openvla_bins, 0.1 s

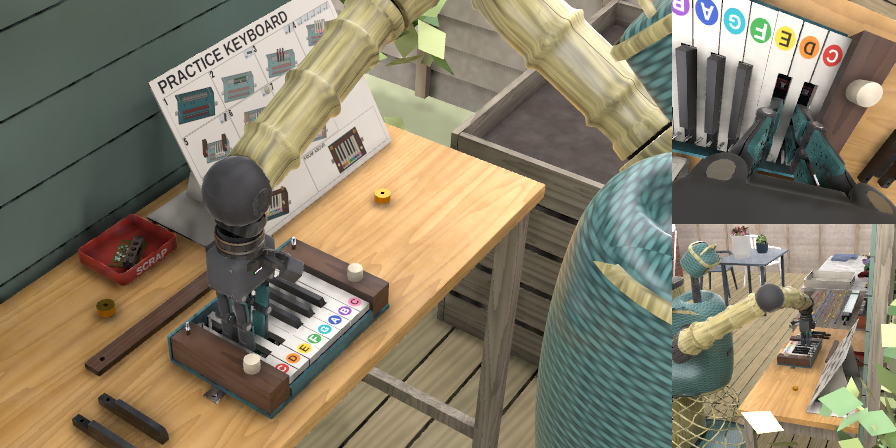R -124 142 1466, -1 79 61, -59 49 -64, 16. Camera 1049, 0 -79 -61

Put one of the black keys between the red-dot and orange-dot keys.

128 123 125 128 128 128 37
